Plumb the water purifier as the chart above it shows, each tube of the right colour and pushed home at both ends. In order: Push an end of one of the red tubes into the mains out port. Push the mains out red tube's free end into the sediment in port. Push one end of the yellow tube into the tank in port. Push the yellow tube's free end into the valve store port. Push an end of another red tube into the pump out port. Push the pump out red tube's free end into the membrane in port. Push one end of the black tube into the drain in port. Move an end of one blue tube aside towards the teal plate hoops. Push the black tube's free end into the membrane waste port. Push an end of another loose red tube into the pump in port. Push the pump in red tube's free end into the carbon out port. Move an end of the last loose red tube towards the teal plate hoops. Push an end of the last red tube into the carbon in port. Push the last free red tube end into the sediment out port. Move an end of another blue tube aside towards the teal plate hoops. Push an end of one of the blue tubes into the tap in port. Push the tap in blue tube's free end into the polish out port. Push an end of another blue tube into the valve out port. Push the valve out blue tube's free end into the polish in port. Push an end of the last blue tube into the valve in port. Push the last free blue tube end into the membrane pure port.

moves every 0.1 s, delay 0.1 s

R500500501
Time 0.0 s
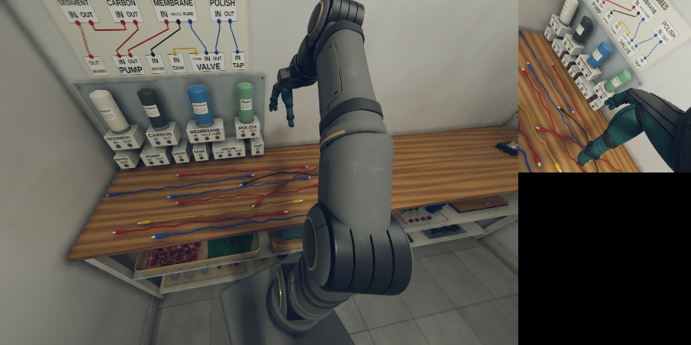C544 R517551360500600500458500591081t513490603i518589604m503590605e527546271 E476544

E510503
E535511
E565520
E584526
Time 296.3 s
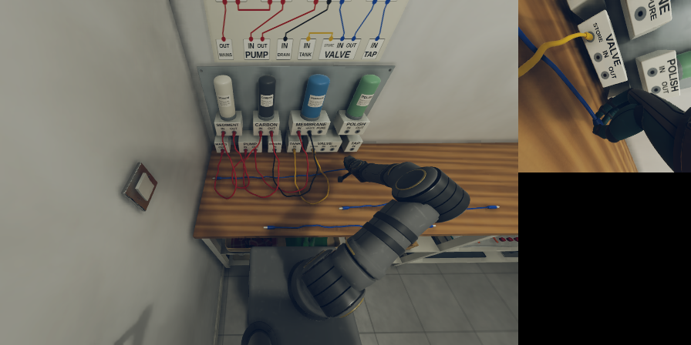C552 R612663387537590521495480598009t511529604i521550606m505550605e585572295 E500552

hold
hold
R499501500
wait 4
B500496500
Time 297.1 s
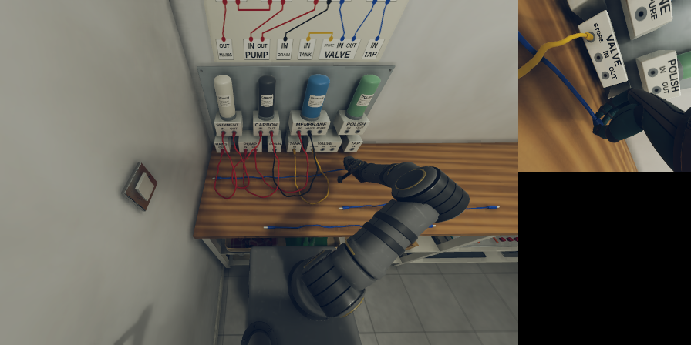C552 R612663387537590521495480598009t511529604i521550606m505550605e585572295 E500552

B500488500
B500478500
B500470500
B501462500
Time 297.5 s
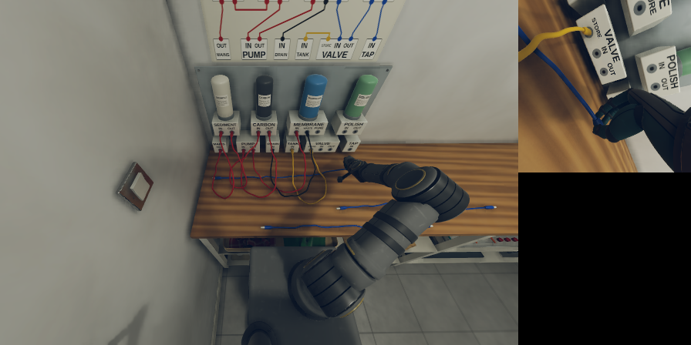C552 R612663387538590521495480598009t511529604i521550606m505550605e586572295 E500552

Ri498490496m500495498 B501455500
B500448501
B500442501
B500438500
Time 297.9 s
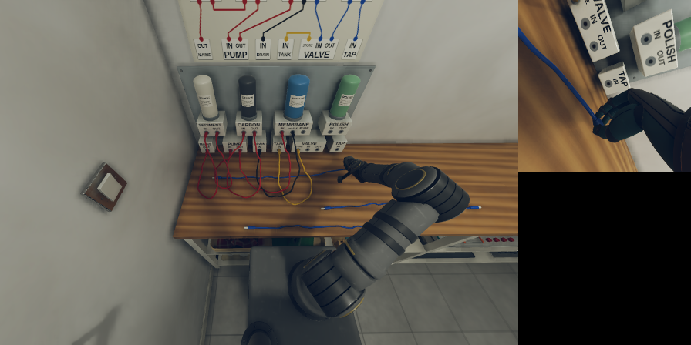C552 R612663387538590521495480598009t511529604i521550606m505550605e586572295 E500552

B501434500
B501432500
B501430500
B500430501
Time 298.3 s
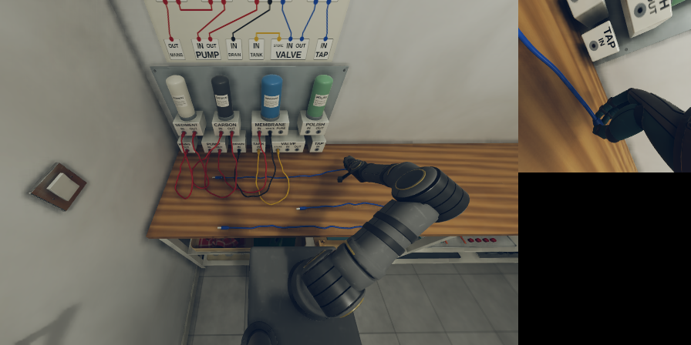C552 R612663387538590521495480598009t511529604i521550606m506550605e585572295 E500552

B500430501
B501432500
B501436500
B501440500
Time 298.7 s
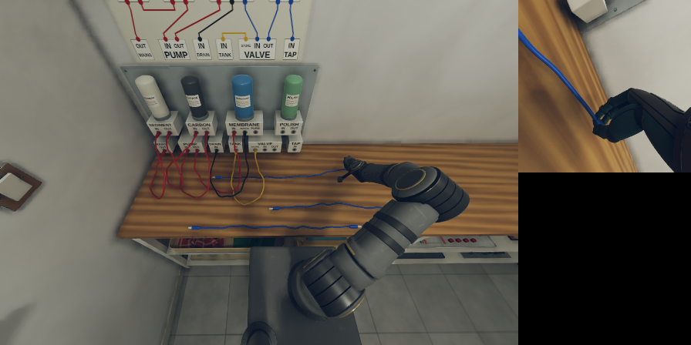C552 R612663387537590521495480598009t511529604i521550606m506550605e585572295 E500552

B500445501
B500451501
B500458500
B501465500
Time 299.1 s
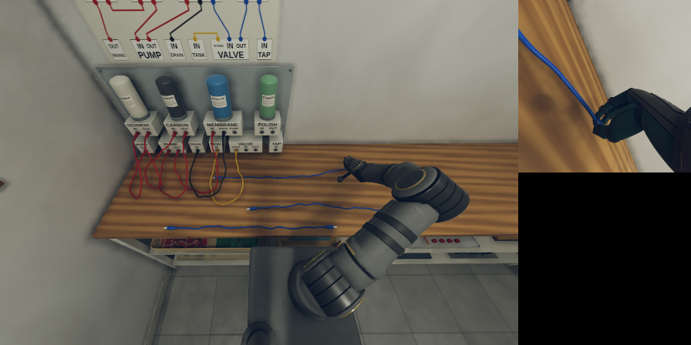C552 R612664387537590521495480598009t511529604i521550606m506550605e585572295 E500552

B500473500
B500482500
B500491500
hold
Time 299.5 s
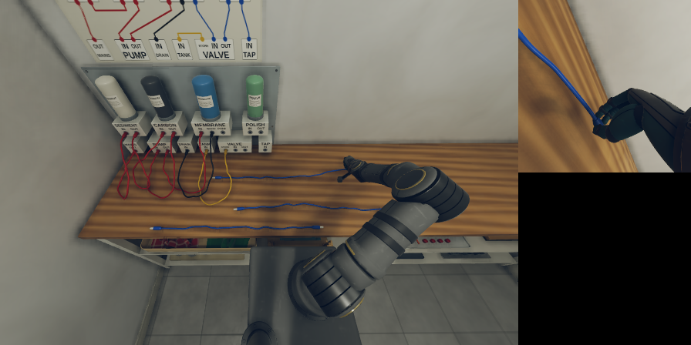C552 R612664387537590521495480598009t511529604i521550606m506550605e584572295 E500552

hold
hold
hold
R502500500
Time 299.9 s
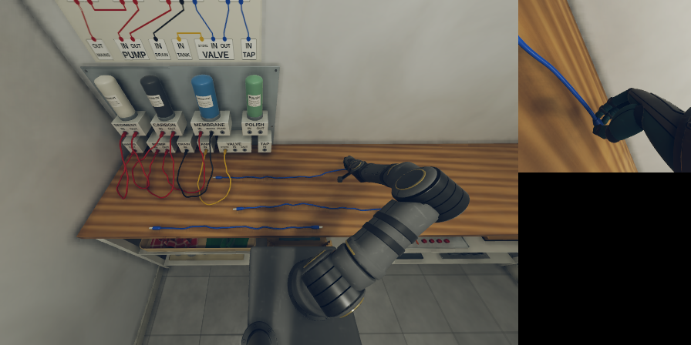C552 R612663387538590521495480598009t511529604i521550605m506550605e585572295 E500552

R510500501t504515495
R522500501
R536500502
R548499503500501500500
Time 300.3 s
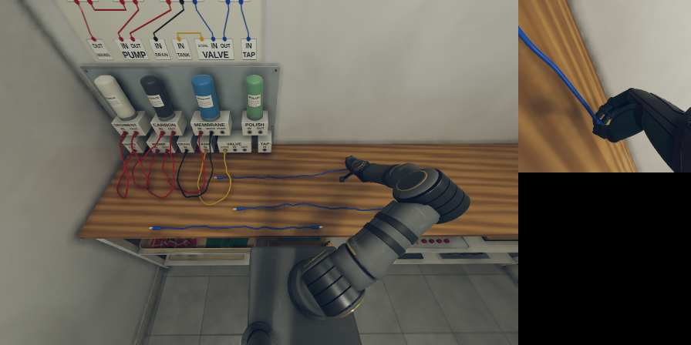C552 R615664387537590521495480598009t512529604i521550606m506550605e587574295 E500552

R555499503
R558500503t504516494i497489496
R556502502t504518493i497488496m499493498
R552507502500501500500t504520492i497487495m499492497
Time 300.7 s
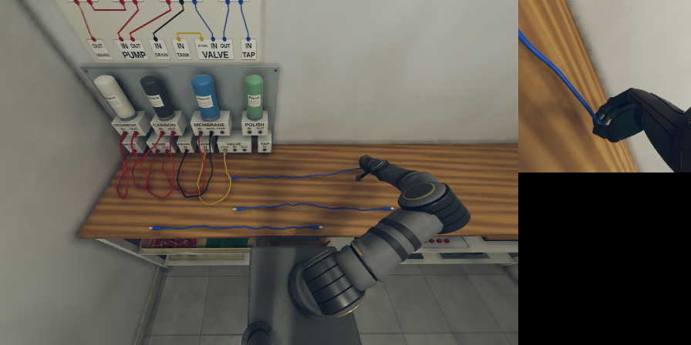C552 R634664388537591520495480598009t512529604i521550606m506550605e594583293 E500552

R541514502t504521492
R530520502m500492496
R520521501t504521491
R514520500
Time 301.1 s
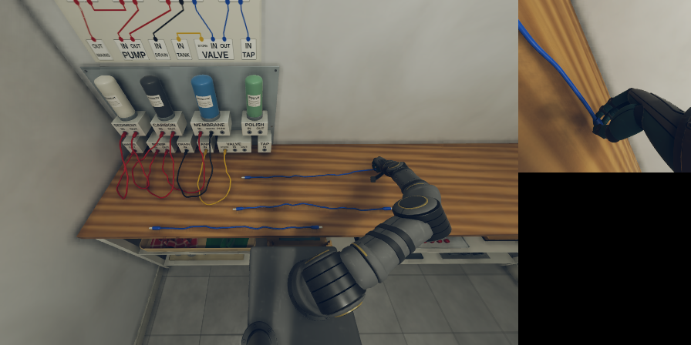C552 R651668389537591520496480598009t512529604i520550606m505550605e598598294 E500552

R508513500t503518493i498488495m499494497
Rt503514495i498489496m499495498
hold
Rt503515495
